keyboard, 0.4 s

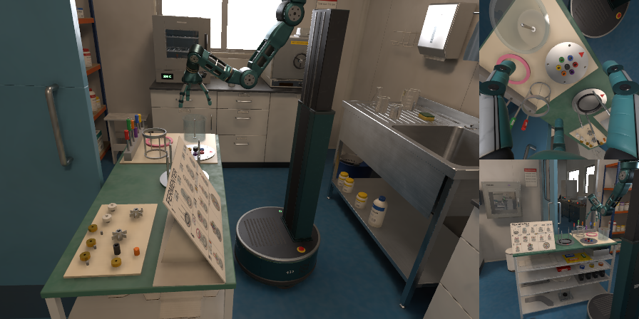R -211 393 1473, 2 100 -2, 44 -3 -90, 148, tips 0 -84 153, 73 42 153, -73 42 153. Base. Camera 655, 2 43 90, 100 -5 0

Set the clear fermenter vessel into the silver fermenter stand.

> a7 r43 w82 q11 j1
